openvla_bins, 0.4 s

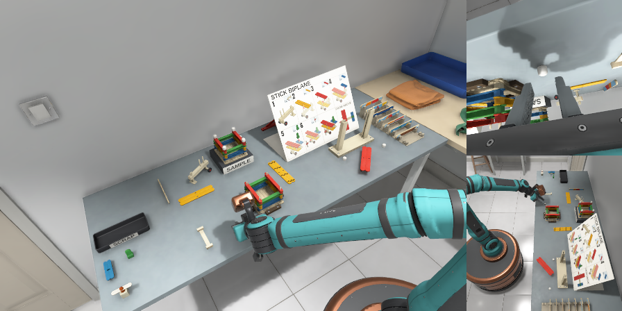R 34 233 1015, -23 7 97, -91 34 -24, 32. Base. Camera 902, -9 -73 -67

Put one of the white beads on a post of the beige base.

125 131 143 128 128 128 75 128 128 128
